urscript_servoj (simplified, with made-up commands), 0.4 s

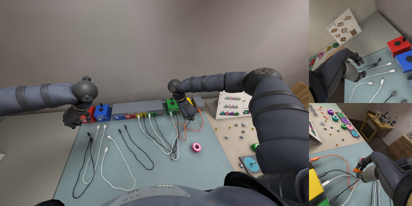R joints 89 34 -114 92 -81 103 29, 445 -254 146, 5 -13 -99, -85 -52 3, 6, tips 14 35 124, 24 55 126, 6 57 126, -10 43 55, -22 42 51. L joints 99 51 -108 122 -101 114 -10, 420 300 244, 5 1 -100, 17 -99 0, 24, tips 15 -27 124, 23 -66 125, 6 -67 125, -10 -40 66, -21 -39 60. Torso joints 776. Base. Head -7 50. Camera 127 -9 684, 64 -8 -77, -12 -99 0
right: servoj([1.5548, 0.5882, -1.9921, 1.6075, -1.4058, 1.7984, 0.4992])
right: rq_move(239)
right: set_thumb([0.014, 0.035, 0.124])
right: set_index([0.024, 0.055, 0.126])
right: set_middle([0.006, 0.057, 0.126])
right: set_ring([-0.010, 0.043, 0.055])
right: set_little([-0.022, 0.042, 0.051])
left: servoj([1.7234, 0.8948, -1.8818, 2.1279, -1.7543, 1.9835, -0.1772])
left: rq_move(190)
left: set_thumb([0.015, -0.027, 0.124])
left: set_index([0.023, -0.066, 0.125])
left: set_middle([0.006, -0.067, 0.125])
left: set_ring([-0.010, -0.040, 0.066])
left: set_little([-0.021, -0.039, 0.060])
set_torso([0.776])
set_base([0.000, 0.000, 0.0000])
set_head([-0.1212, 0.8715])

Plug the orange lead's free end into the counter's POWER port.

right: servoj([1.5772, 0.3857, -2.0445, 1.7322, -1.4899, 1.7859, 0.4591])
right: rq_move(255)
right: set_thumb([0.017, 0.050, 0.119])
right: set_index([0.023, 0.046, 0.123])
right: set_middle([0.006, 0.051, 0.123])
right: set_ring([-0.010, 0.044, 0.055])
right: set_little([-0.021, 0.042, 0.051])
left: servoj([1.7314, 0.8967, -1.8772, 2.1297, -1.7457, 1.9901, -0.1801])
left: set_index([0.024, -0.067, 0.125])
left: set_little([-0.021, -0.038, 0.060])
set_torso([0.772])
set_base([0.000, 0.000, -0.0004])
